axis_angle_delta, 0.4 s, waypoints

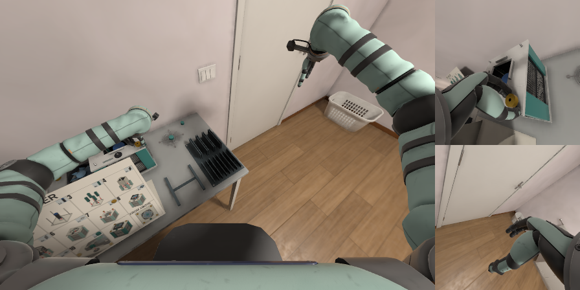R 620 -322 407, -4 0 -100, 84 -54 -3, 69, tips 12 -2 104, 18 80 105, 3 80 105. L 481 348 190, 0 0 -100, -25 -97 0, 34, tips 12 -16 104, 17 -63 106, 3 -62 105. Base. Head 0 52. Camera 78 0 706, 61 0 -79, 0 -100 0

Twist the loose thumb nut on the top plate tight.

right position: 0.0 0.0 0.0; gripper: 6.9; thumb: 0.0 0.0 0.0; index: 0.0 0.1 0.0; middle: 0.0 0.1 0.0
left position: 0.0 0.0 0.0; rotation: 0.77 0.16 -0.61 0.1; gripper: 2.6; thumb: 0.0 -0.5 0.0; index: 0.0 0.6 0.0; middle: 0.0 0.5 0.0
base: 0.0 0.0 0.0
head: 0.0 -0.1
